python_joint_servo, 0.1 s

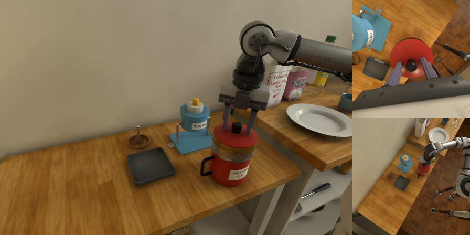R joints 90 104 -67 126 -65 100 -79, 562 -137 173, 0 0 -100, -86 -51 0, 50. Torso joints 600. Camera 299 270 474, 68 -52 -52, -60 -80 3
arm.servo_j([1.563, 1.815, -1.167, 2.193, -1.131, 1.737, -1.383])
arm.gripper.move(0.050)
torso.move(0.600)

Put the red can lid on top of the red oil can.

arm.servo_j([1.563, 1.816, -1.166, 2.191, -1.129, 1.738, -1.383])
arm.gripper.move(0.053)
